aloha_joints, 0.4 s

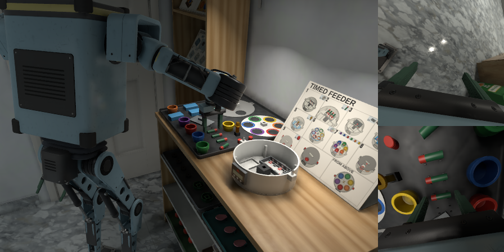R joints -3 70 -8 118 61 -79 -15, 287 -445 830, -2 -2 -100, -70 71 0, 64. L joints 29 18 -119 36 -91 45 -122, -17 321 458, -62 17 -76, -26 87 41, 110. Torso joints 495. Base. Camera -816 -754 1454, 82 31 -47, 35 -94 -1
[0.512, 0.318, -2.071, 0.623, -1.591, 0.786, -2.130, 1.00, -0.055, 1.228, -0.147, 2.051, 1.058, -1.383, -0.264, 0.58, 0.495, 0.000, 0.000, 0.000]

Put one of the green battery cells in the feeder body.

[0.512, 0.317, -2.071, 0.622, -1.590, 0.786, -2.130, 1.00, -0.052, 1.222, -0.154, 2.046, 1.052, -1.380, -0.266, 0.40, 0.495, 0.000, 0.000, 0.000]
